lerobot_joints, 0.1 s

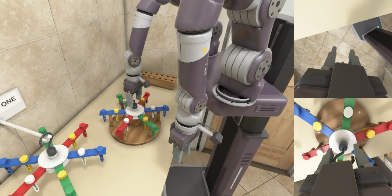R joints -22 37 29 97 0 18 55, 402 -47 966, 0 0 -100, -55 -84 0, 60. L joints 30 15 43 131 0 -9 -75, 221 282 986, -1 -1 -100, -71 -70 1, 38. Torso joints 852. Base. Camera 337 657 1465, 0 -83 -56, -100 -1 1
{"right_j1.pos": -22.4, "right_j2.pos": 36.6, "right_j3.pos": 28.8, "right_j4.pos": 96.8, "right_j5.pos": 0.3, "right_j6.pos": 18.1, "right_j7.pos": 55.2, "right_grip.pos": 64, "left_j1.pos": 30.2, "left_j2.pos": 15.1, "left_j3.pos": 43.1, "left_j4.pos": 130.7, "left_j5.pos": -0.4, "left_j6.pos": -8.5, "left_j7.pos": -75.1, "left_grip.pos": 40, "t1.pos": 851.9, "forward.pos": 0.0, "left.pos": 0.0, "turn_left.pos": 0.0}

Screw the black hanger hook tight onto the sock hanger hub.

{"right_j1.pos": -22.6, "right_j2.pos": 36.7, "right_j3.pos": 29.0, "right_j4.pos": 96.5, "right_j5.pos": -0.3, "right_j6.pos": 18.1, "right_j7.pos": 25.4, "right_grip.pos": 64, "left_j1.pos": 30.2, "left_j2.pos": 15.1, "left_j3.pos": 43.1, "left_j4.pos": 130.7, "left_j5.pos": -0.4, "left_j6.pos": -8.6, "left_j7.pos": -75.2, "left_grip.pos": 40, "t1.pos": 851.9, "forward.pos": -0.1, "left.pos": -0.1, "turn_left.pos": 0.0}
